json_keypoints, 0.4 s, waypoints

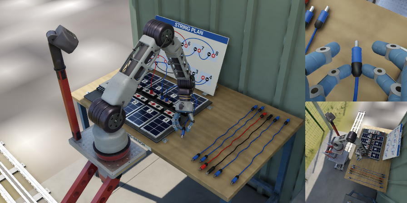R 621 -90 94, -43 -29 -85, -48 88 -6, 43, tips 18 -29 147, 18 30 147, -18 14 145, -18 -14 145. Camera -415 -1007 1267, 55 60 -58, 71 -70 -6
{"arm": {"points": [672.7, -54.8, 196.5, 636.2, -117.9, 96.1, 606.0, -62.4, 92.1], "thumb": [18.4, -29.3, 146.8], "index": [18.4, 30.0, 146.9], "middle": [-18.4, 14.5, 144.8], "ring": [-18.4, -13.6, 144.9]}}

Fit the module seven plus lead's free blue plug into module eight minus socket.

{"arm": {"points": [664.9, -27.8, 256.8, 668.3, -69.8, 140.1, 648.4, -10.2, 135.1], "thumb": [18.4, -29.2, 146.7], "index": [18.4, 29.9, 146.6], "middle": [-18.4, -4.2, 136.1], "ring": [-18.4, 5.2, 136.1]}}
